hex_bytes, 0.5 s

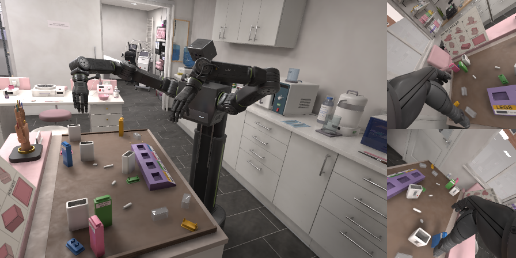R -471 329 1017, 0 100 0, 40 0 -92, 81, tips 13 -10 103, 18 89 104, 3 90 105, -11 90 102, -24 88 86. L -24 268 834, 0 100 0, 57 0 82, 81, tips 13 10 103, 18 -89 104, 3 -90 105, -11 -90 102, -24 -88 86. Base. Camera 1452, 4 35 93, 99 -10 0

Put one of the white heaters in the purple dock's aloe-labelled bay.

7F27FCBE98008008002B880189080E80076480E80076080080075F800801794836802800800800800800000800800800800800800800800800800800800800800800800800800
